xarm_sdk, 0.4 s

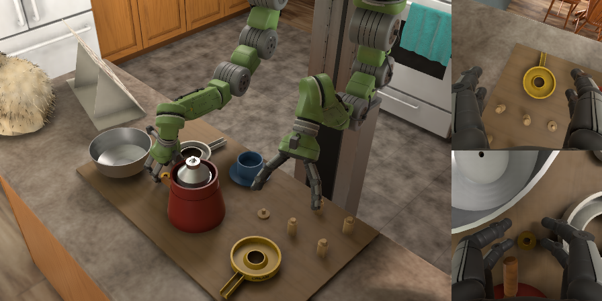R 594 -158 37, 1 -28 -96, -100 -4 0, 43, tips 18 -29 147, 18 30 147, -18 30 146, -18 -30 147. L 573 320 246, 61 21 -77, 33 -94 0, 126, tips 18 74 147, 18 -75 146, -18 -75 146, -18 74 146. Base. Camera 1249 840 1057, -53 -57 -63, -72 69 -1
right.set_servo_cartesian([593.8, -157.9, 36.9, -180.0, -16.0, -87.9])
right.set_gripper_position(291)
right.move_thumb(18.5, -29.3, 146.5)
right.move_index(18.4, 29.9, 146.8)
right.move_middle(-18.4, 30.1, 146.4)
right.move_ring(-18.4, -29.8, 146.6)
left.set_servo_cartesian([572.5, 320.0, 246.2, 179.8, -39.9, 19.7])
left.set_gripper_position(850)
left.move_thumb(18.5, 74.2, 146.8)
left.move_index(18.4, -74.5, 146.3)
left.move_middle(-18.4, -74.5, 146.2)
left.move_ring(-18.4, 73.8, 146.3)
base.move(0.0, 0.0, 0.0)

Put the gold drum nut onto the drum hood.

right.set_servo_cartesian([594.0, -157.6, 33.2, -179.9, -15.9, -87.9])
right.set_gripper_position(127)
right.move_thumb(18.5, -20.0, 145.6)
right.move_index(18.4, 19.2, 145.9)
right.move_middle(-18.4, 19.8, 145.6)
right.move_ring(-18.4, -19.4, 145.8)
left.set_servo_cartesian([572.4, 320.1, 245.9, 179.8, -39.9, 19.7])
left.move_thumb(18.5, 73.2, 147.0)
left.move_index(18.4, -74.4, 146.4)
left.move_middle(-18.4, -74.4, 146.2)
left.move_ring(-18.4, 73.6, 146.4)
base.move(0.0, 0.1, 0.0)
